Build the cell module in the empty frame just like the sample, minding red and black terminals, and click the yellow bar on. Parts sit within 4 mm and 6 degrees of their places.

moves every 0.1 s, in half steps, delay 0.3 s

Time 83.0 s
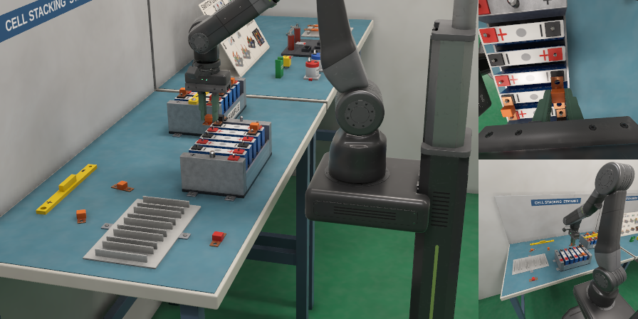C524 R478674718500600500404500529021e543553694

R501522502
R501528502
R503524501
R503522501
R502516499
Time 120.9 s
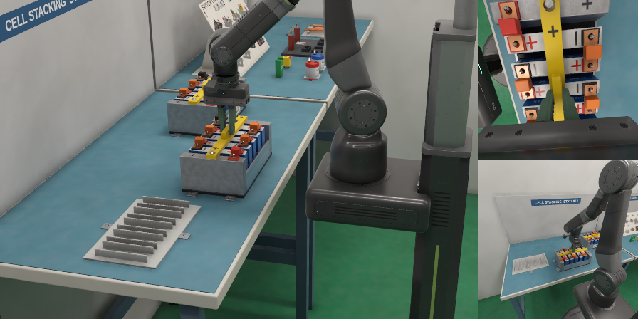C524 R490680709499600500404500529013e549552691

R498500501500500500513
hold
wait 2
R500500500
hold
R500494500
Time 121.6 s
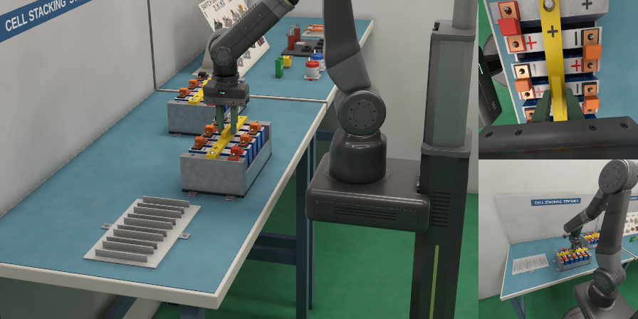C524 R490680709500600500404500529026e548552692

R500480500
R502456499500500500534
R502430499
R502408499
R502398499
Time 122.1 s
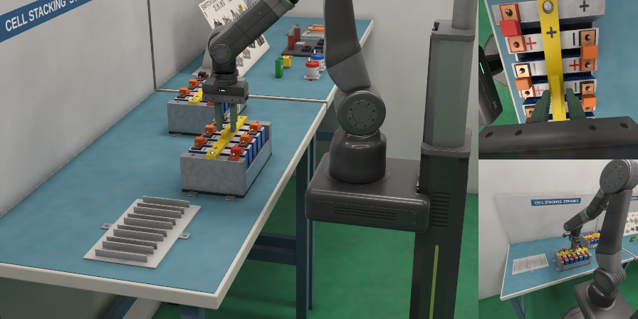C524 R490676709500600500404500529026e552551691

R502398499
R500402500
R501416502499500498500
R501440502
R500466500
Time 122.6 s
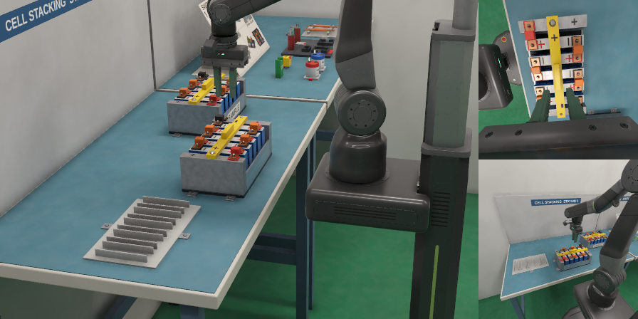C524 R490650709499600500404499529026e571549691

hold
R500498500
R500500500
hold
hold
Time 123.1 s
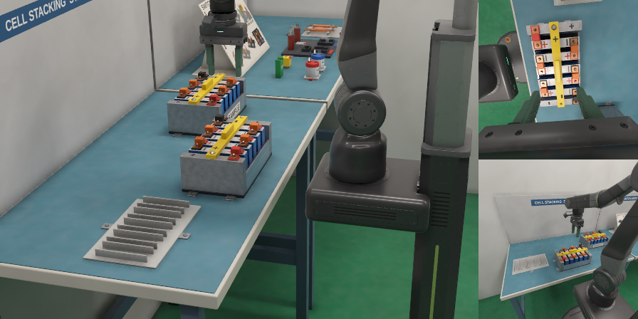C524 R490641709500600500404500529060e574549691

hold
hold
hold
R500502500
R497502499
hold
R500500500
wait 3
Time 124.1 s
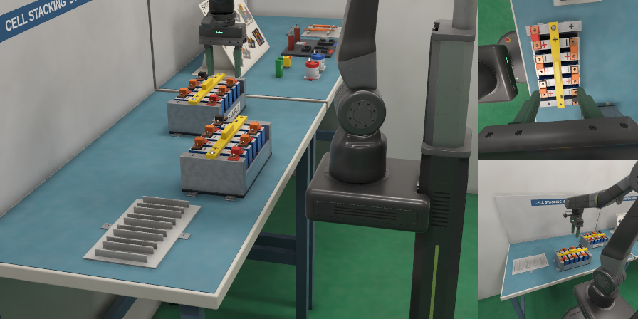C524 R490641709500600500404500529060e574549691

hold
hold
hold
hold
hold
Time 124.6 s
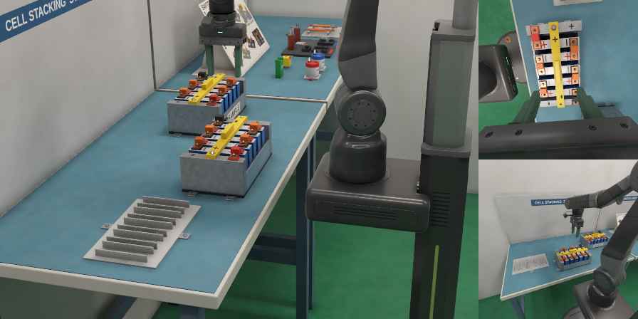C524 R490641709500600500404500529060e574549691

hold
hold
hold
hold
hold
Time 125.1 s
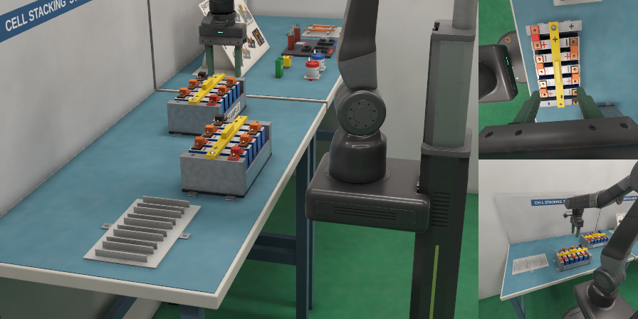C524 R490641709500600500404500529060e574549691

done
